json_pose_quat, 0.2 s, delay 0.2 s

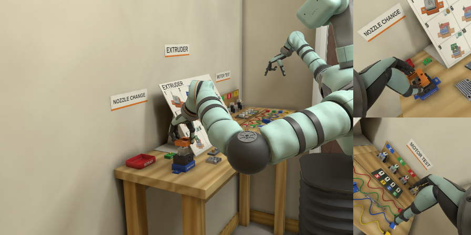R 293 -761 234, 0 0 -100, 97 -23 0, 61, tips 13 -11 103, 13 89 104, 5 37 63. L 570 87 102, -7 -27 -96, -97 26 0, 35, tips 14 -15 104, 19 -63 105, 4 -63 105. Base. Camera 296 1050 404, 29 -93 -22, -96 -29 -4
{"right": {"position": [0.293, -0.761, 0.234], "rotation": [0.000, 0.784, 0.621, -0.002], "gripper": 0.061, "thumb": [0.013, -0.011, 0.103], "index": [0.013, 0.089, 0.104], "middle": [0.005, 0.037, 0.063]}, "left": {"position": [0.570, 0.087, 0.102], "rotation": [0.110, 0.603, -0.786, 0.085], "gripper": 0.035, "thumb": [0.014, -0.015, 0.104], "index": [0.019, -0.063, 0.105], "middle": [0.004, -0.063, 0.105]}, "base": [0.000, 0.000, 0.000]}

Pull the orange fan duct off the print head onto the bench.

{"right": {"position": [0.293, -0.760, 0.235], "rotation": [0.001, 0.784, 0.621, -0.002], "thumb": [0.013, -0.010, 0.103], "index": [0.014, 0.089, 0.104], "middle": [0.005, 0.037, 0.062]}, "left": {"position": [0.515, 0.152, 0.095], "rotation": [0.113, 0.603, -0.785, 0.080], "gripper": 0.021, "thumb": [0.020, -0.061, 0.080], "index": [0.017, -0.031, 0.092], "middle": [0.004, -0.045, 0.099]}}
